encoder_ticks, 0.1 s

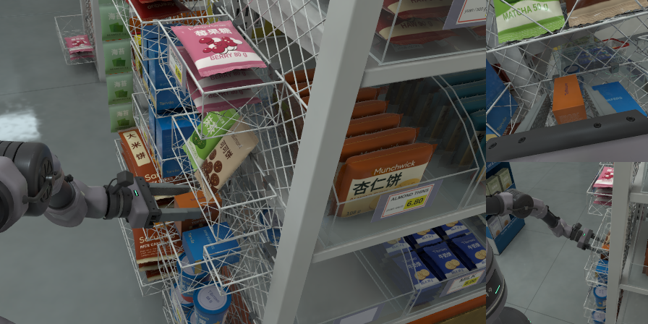R joints -69 105 43 101 -74 -13, 463 497 237, 95 3 -31, 3 -100 0, 64. Torso joints 36. Camera 195 -255 1045, 35 68 -65, 92 -39 9
1259,3238,2539,3203,1206,1898,64,36

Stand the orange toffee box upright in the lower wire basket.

1256,3192,2610,3198,1218,1919,64,36
